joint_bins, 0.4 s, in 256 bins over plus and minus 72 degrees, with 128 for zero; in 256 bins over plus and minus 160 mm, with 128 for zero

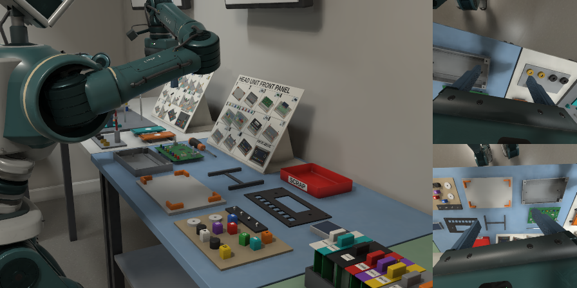R joints 104 10 -73 86 -77 110 -100, 415 8 314, 0 0 -100, 0 100 0, 110. L joints 84 76 -82 107 89 -93 21, 410 389 133, -1 0 -100, 18 98 0, 98. Torso joints 381. Base. Camera -311 -1129 507, 61 75 -27, 78 -63 0

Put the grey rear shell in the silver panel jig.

135 158 107 153 136 110 119 255 122 105 124 113 122 136 136 94 127 128 128 128
